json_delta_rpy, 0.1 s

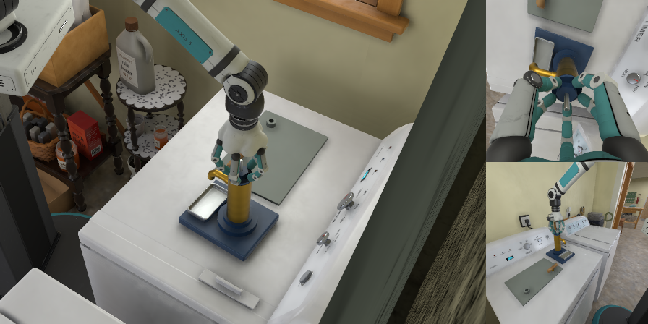R 682 -166 215, 0 0 -100, 48 -88 0, 40, tips 0 -28 146, 26 -9 146, 16 22 146, -16 23 146, -26 -9 146. Base. Camera 791 -1041 1190, -8 68 -73, 98 17 5

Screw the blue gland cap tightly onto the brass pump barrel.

{"arm": {"rotation": {"roll": 0.0, "pitch": 0.0, "yaw": 10.8}, "grip": 0.26}}
